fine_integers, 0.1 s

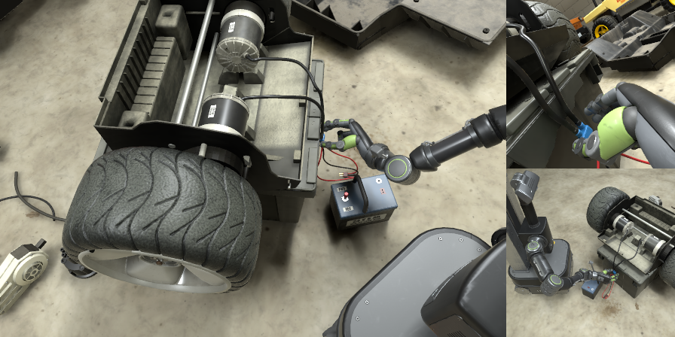R 543 -143 232, 71 63 -30, 65 -76 -3, 38, tips 16 23 113, 26 77 114, 7 77 115, -12 46 63, -26 44 57. Camera 172 295 1119, 42 -23 -88, -63 -77 -10
54266,-14265,23236,-21018,-7585,-15203,3793,1620,2269,11342,2567,7680,11392,707,7684,11460,-1177,4607,6306,-2578,4426,5748

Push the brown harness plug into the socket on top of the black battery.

54107,-14399,23298,-21019,-7586,-15201,3726,1613,2341,11341,2555,7653,11420,700,7752,11401,-1181,4592,6310,-2577,4434,5786
